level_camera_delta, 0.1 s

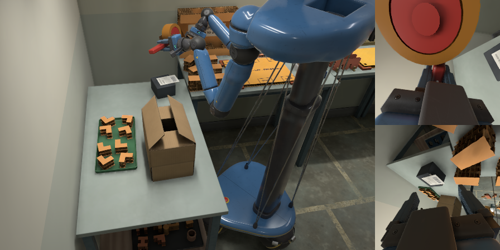R 36 854 1632, -44 74 -51, 89 43 -15, 94. L -113 740 1455, -82 30 50, 23 95 -19, 26. Base. Camera 1048, 2 66 75, 100 -3 0

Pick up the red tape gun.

R504492494485509497500 L513481505491506514474 B500500500
